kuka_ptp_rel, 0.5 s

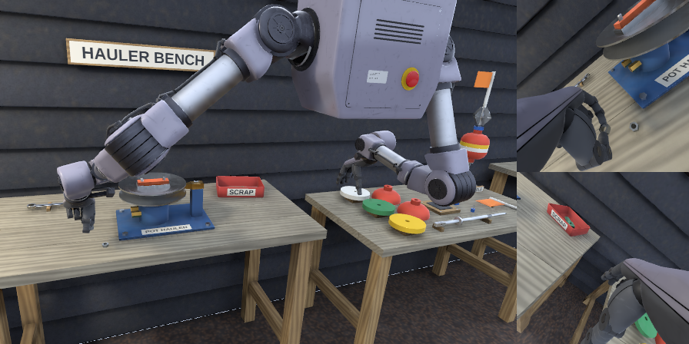R joints -27 6 129 3 -65 4, 330 -290 143, 0 0 -100, 100 0 0, 96, tips 15 -12 123, 26 105 124, 5 106 125, -16 106 122, -40 102 103. L joints -16 51 79 65 -32 -18, 370 602 62, -1 1 -100, -100 2 1, 5, tips 15 -32 108, 22 -58 110, 5 -44 63, -12 -42 56, -28 -40 51. Torso joints 578. Base. Camera -671 552 580, 86 -40 -31, -40 -92 8

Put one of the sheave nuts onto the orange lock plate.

R: PTP_REL {A1 -0.03, A2 0.25, A3 0.04, A4 0.09, A5 0.00, A6 0.17}
L: PTP_REL {A1 -9.48, A2 8.61, A3 22.34, A4 -31.39, A5 -7.89, A6 53.24}
L: GRIP(0.0)
